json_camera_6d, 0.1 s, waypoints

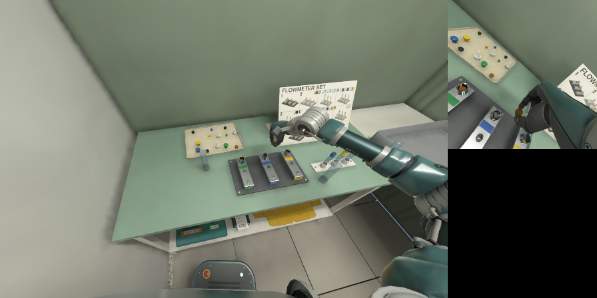R 222 -32 664, 1 64 77, -29 -74 61, 5, tips 15 32 124, 15 60 126, 7 44 65, -10 41 58, -22 41 52. Base. Camera 1477, 0 -64 -77
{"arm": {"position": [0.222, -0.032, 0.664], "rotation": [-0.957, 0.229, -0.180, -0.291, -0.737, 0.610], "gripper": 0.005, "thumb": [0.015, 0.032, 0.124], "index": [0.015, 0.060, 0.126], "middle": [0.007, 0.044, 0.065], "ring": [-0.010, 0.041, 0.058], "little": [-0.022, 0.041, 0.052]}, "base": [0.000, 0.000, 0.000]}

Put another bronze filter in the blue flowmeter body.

{"arm": {"position": [0.201, -0.008, 0.668], "rotation": [-0.914, 0.316, -0.255, -0.406, -0.704, 0.584], "gripper": 0.000, "thumb": [0.016, 0.040, 0.122], "index": [0.016, 0.053, 0.123], "middle": [0.007, 0.044, 0.065], "ring": [-0.010, 0.041, 0.058], "little": [-0.021, 0.040, 0.053]}, "base": [0.000, 0.000, 0.001]}
